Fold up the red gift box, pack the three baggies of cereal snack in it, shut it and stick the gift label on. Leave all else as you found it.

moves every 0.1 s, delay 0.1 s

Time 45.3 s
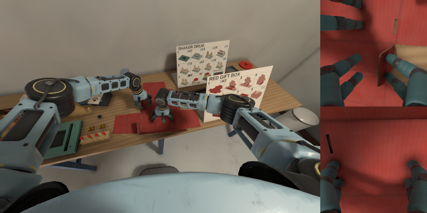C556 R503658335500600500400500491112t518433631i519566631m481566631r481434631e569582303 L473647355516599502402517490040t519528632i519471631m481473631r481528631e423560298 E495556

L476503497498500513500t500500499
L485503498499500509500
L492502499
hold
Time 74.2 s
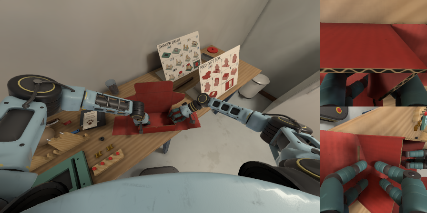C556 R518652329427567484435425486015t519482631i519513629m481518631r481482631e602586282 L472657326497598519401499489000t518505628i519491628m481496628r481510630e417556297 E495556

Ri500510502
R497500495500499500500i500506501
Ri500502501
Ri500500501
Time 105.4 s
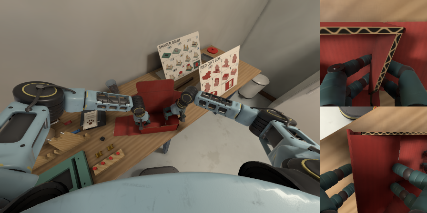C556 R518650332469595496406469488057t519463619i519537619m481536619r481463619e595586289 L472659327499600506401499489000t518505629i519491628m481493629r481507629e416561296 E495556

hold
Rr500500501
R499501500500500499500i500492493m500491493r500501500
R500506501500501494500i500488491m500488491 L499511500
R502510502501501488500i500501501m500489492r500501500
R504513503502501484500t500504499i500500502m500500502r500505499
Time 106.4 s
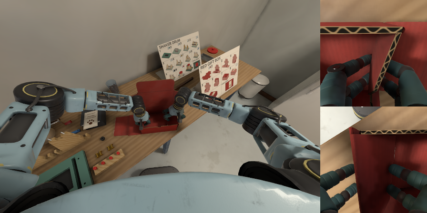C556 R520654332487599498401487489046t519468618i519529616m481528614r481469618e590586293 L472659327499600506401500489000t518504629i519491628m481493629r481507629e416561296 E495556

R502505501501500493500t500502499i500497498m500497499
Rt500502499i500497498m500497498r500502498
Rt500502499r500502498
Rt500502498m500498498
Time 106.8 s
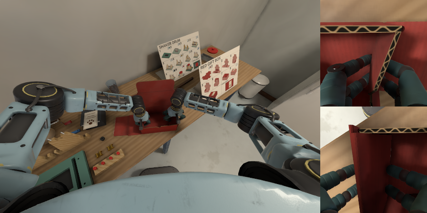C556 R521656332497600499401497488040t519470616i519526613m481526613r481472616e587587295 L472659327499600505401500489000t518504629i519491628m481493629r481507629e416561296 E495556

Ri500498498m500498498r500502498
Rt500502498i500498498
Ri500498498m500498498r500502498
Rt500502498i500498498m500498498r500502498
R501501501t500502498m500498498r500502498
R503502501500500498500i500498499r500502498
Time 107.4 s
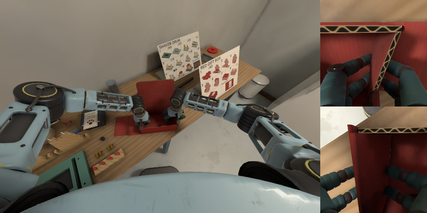C556 R521656332498600500401498488034t519474613i519524611m481524611r481476613e586587295 L472659327499600505401500489000t518504629i519491628m481493629r481507629e416561296 E495556

R504504501501500497500t500502498i500497498m500497498r500502498
R504504501501500497500t500502497i500497497m500497497r500502497
R504504501500500497500t500503497i500496497m500496497r500503497
R504503501500500497500t500505497i500493497m500493497r500505496
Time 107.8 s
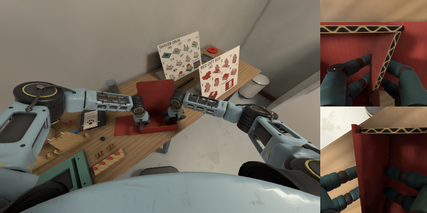C556 R522657333501600500401501488029t519477610i519522609m481522609r481478610e586587295 L472659327499600505401500489000t518504629i519491628m481493629r481507629e416561296 E495556

R504503501500500497500i500493497m500493497r500505497
R504503501t500504499i500493498m500493498
R504503501500500498500t500503499i500494498m500494498r500504499
R503503501t500504498i500493497m500493497r500504498
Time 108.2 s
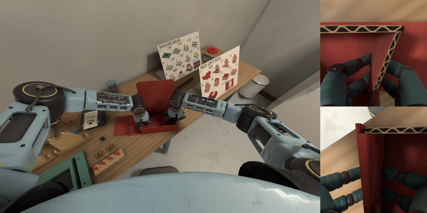C556 R523658333504600500401504488019t519482607i519517607m481517607r481483607e586587295 L473659327499600505401500489000t518504629i519491628m481493629r481507629e416561296 E495556

R503504501t500504499i500493497m500493497r500505498
R503504501t500504499i500493497m500493497r500505498
R503504501t500504499i500492497m500492497r500505499
Rt500503499i500493497m500493497r500504499
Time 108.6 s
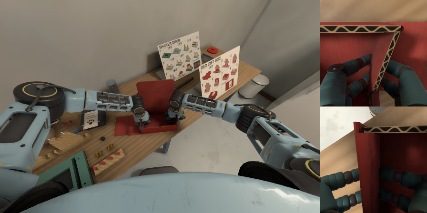C556 R524659333505600500401505488011t519486606i519513606m481513606r481488605e585587295 L473659327499600505401500489000t518504628i519491628m481493629r481507629e417561296 E495556

Ri500493497m500493497r500504499
R502502501t500502499i500493496m500493496r500504498
Rr500505498
Ri500493495m500493495r500505497
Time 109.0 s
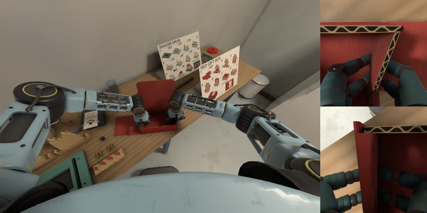C556 R524659333505600501401505488006t519488606i519511606m481511606r481489605e585587295 L473659327499600505401500489000t518504628i519491628m481493629r481507629e416561296 E495556

Rt500502498r500505497
hold
Rt500501499i500494496m500494496r500504498
R502502501i500495497m500495497r500503499
R502505501
R503508501500499501500
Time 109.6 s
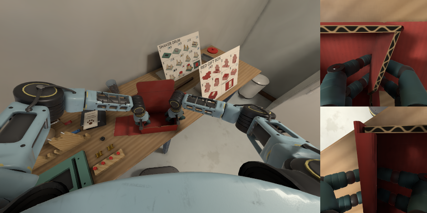C556 R524659333505600501401505488005t519489606i519510606m481510606r481490604e585587295 L473659327499600505401500489000t518504628i519491628m481493629r481507629e416561296 E495556

R503511501i500496497
R503512501r500502500
R503513501m500496498
R503513501r500504499
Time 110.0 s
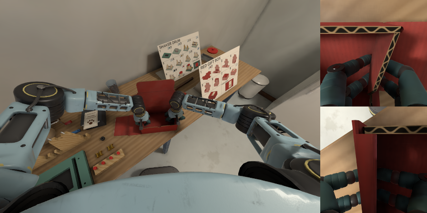C556 R524660333504600501401504488005t519488606i519509604m481509604r481489604e585588295 L473659327499600506401500489000t518504628i519491628m481493629r481507629e417562297 E495556

R503513501t500502498i500495498m500495498r500505497
R504514501r500506497
R504514501t500503498i500495499
R504514501
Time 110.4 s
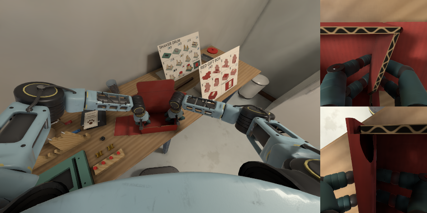C556 R523661334504600502401504488004t519488606i519509602m481509603r481489604e585588295 L473659328499600506401500489000t518504628i519490628m481493629r481507629e417562297 E495556

hold
hold
R504515501
hold
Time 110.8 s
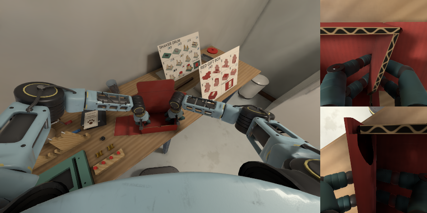C556 R524661334504600502401504488004t519488606i519509602m481509603r481489603e585588296 L473659328500600506401500489000t518504628i519490628m481493629r481507629e417562297 E495556

R504516501
hold
L500507501
L500502501
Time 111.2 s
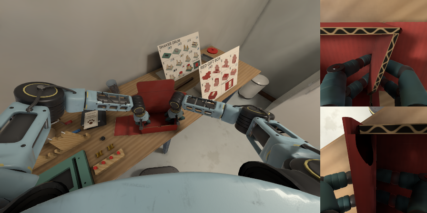C556 R524661334504600502401504488004t519488606i519509602m481509603r481489603e585588296 L473659328500600506401500489000t518504628i519490628m481493629r481507629e417562297 E495556

L500500501
L500499501
hold
L501499501
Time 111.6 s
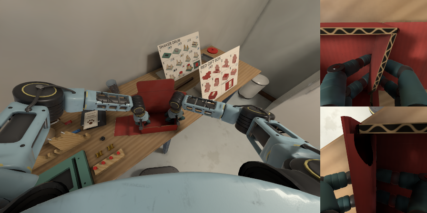C556 R524661333504600502401504488004t519488606i519509602m481509603r481489603e585588295 L473658327499600506401500489000t518504629i519490629m481493629r481507629e416561297 E495556

hold
hold
hold
hold
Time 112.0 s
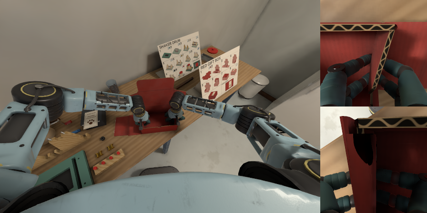C556 R524661333504600502401504488004t519488606i519509602m481509603r481489603e585588295 L472658327499600506401500489000t518505630i519490629m481493629r481507629e416561297 E495556

hold
hold
R503515500
hold
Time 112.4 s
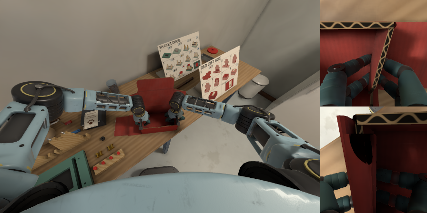C556 R524661333504600502401504488004t519488606i519509603m481509603r481489603e585588295 L472658327499600506401500489000t518505630i519490629m481493629r481507629e416561297 E495556

L502500502
L502499502
L502498502
hold
hold
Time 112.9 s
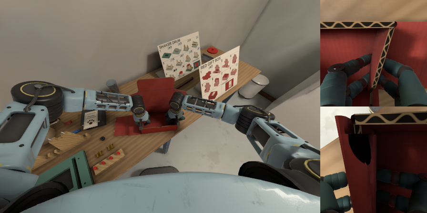C556 R524661333504600502401504488004t519488606i519509603m481509603r481489603e585588295 L473657327499600506401500489000t518505630i519490629m481493629r481508630e416561297 E495556

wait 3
L502500503
L503501503
hold
L502501503499500499500t500492496m501510496
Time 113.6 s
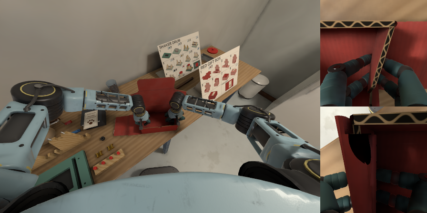C556 R524661333504600502401504488004t519488606i519509603m481509603r481489603e585588295 L473657327499600506401500489000t518505630i519490629m481493629r481508630e416561297 E495556

hold
R503515500
hold
hold
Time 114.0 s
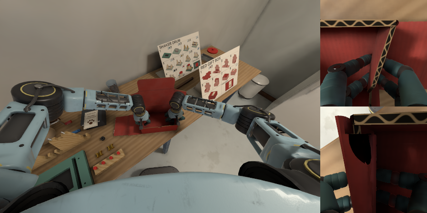C556 R524661334504600502401504488004t519488606i519509603m481509603r481489603e585588295 L473657327500600506401501489000t518505630i519490629m481493629r481508630e416561297 E495556

Lt500495497i500507497m500506497r500493497
Lt500499500i500501500m500501500r500499500
Lt500502500i500498500m500498500r500502500
Rm500495499 L501501502t500503500i500496500m500496500r500504500
Lt500510500i500492500m500492500r500508500
Lt500523500i500479501m500479501r500522500
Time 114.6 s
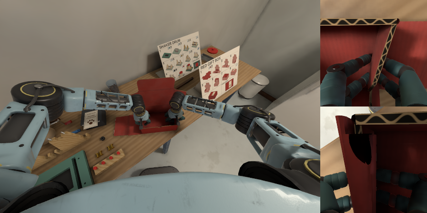C556 R524661333504600502401504488004t519488606i519509603m481509603r481489603e585588295 L473657328500600506401501489003t518508630i519488629m481491629r481510630e416561297 E495556

Lt500531501i500468502m500469502r500531501
Lt500537501i500461501m500462501r500537501
Lt500531500i500467500m500467500r500532500
Lt500520499i500481499m500478499
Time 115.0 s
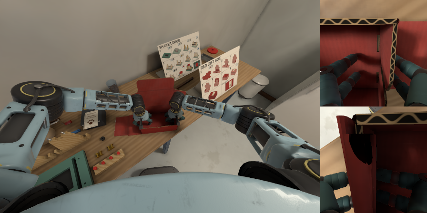C556 R524661333504600502401504488004t519488606i519509603m481509603r481489603e585588295 L473657328500600506401501489065t518540632i519459632m481462632r481539632e416561297 E495556

hold
hold
L500498502
L498491501
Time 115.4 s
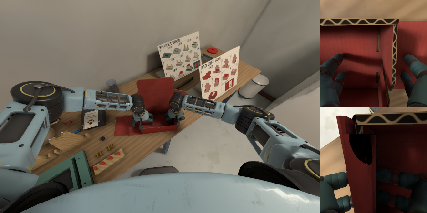C556 R524661333504600502401504488004t519488606i519509603m481509603r481489603e585588295 L473657327500600506401501489103t518560631i519440631m481441631r481559631e416561297 E495556

L495482501
L493472501
L492463501
L491453501e481471493
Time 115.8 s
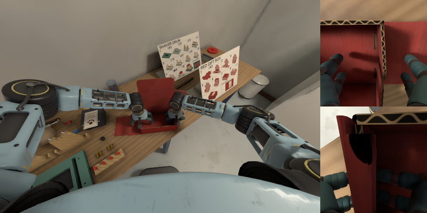C556 R524661333504600502401504488004t519488606i519509603m481509603r481489603e585588295 L471652327500600506401501489103t518560631i519440631m481440631r481559631e413558296 E495556

Re498504498 L487449500499500497500e473470486
L477449499499500489500e457474473
L467455497499500481500
L458465496499500474500
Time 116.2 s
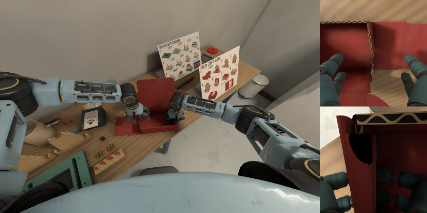C556 R523661333504600502401504488004t519488606i519509603m481509603r481489603e585588295 L467637327504600506401504489104t518560631i519440631m481440631r481560631e405549292 E495556

L456474496499500472500
L461482497499500474500
L470488499500500480500
L482493501500500488500
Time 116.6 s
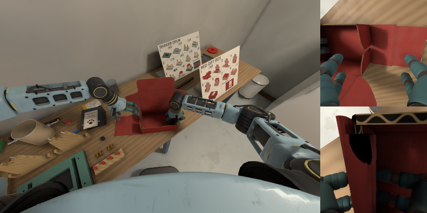C556 R524661334504600502401504488004t519488606i519508603m481509603r481489603e586588295 L455626325532595505406532489104t518560631i519440631m481440631r481560631e386549274 E495556

L492497502500500494500
hold
hold
hold
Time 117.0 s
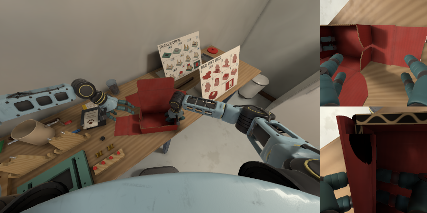C556 R524661334504600502401504488004t519488606i519508603m481509603r481489603e586588295 L450624325542591505410542489104t518560631i519440631m481440631r481560631e382550267 E495556

hold
R504503500498500502500
R504493499497500504500
R504491499497500504500
Rm500494497 L502500500
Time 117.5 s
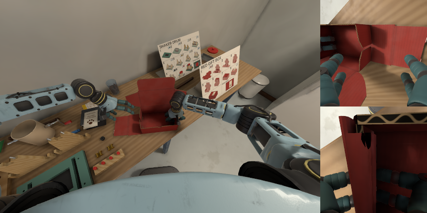C556 R524660333503600501401503488004t519488606i519509604m481509604r481489604e587588294 L450624324542591505410542489104t518560631i519440631m481440631r481560631e382550266 E495556

Ri500495497
Rt500503497m500494496
Rt500502498i500496498m500495496r500505497
hold
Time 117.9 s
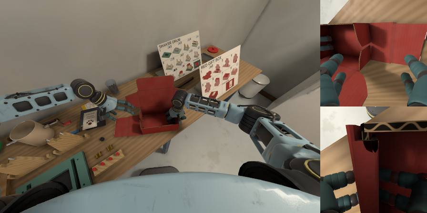C556 R524658332500600499401500488004t519488606i519509604m481509605r481489605e588587293 L450624324542591505410542489104t518560631i519440631m481440631r481560631e381550264 E495556

R500500500
hold
hold
hold
